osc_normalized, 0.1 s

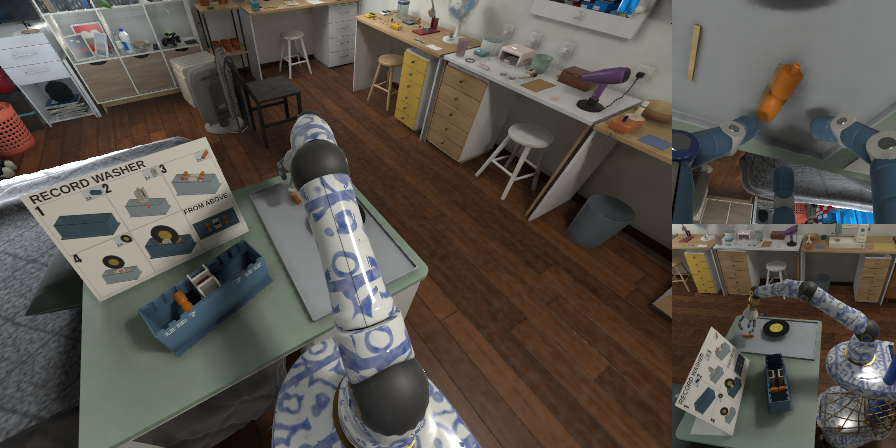R 720 -117 84, 32 18 -93, 1 98 19, 46, tips 0 -31 147, 27 16 146, -27 15 147. Base. Camera 9 113 705, 58 -32 -75, -49 -87 0

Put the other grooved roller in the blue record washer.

[0.030, 0.008, -0.066, 0.000, 0.000, 0.000, 0.35, 0.000, 0.000, 0.000, 0.000, 0.000, 0.000, 0.000, 0.000, 0.000, 0.000, 0.000, 0.000]
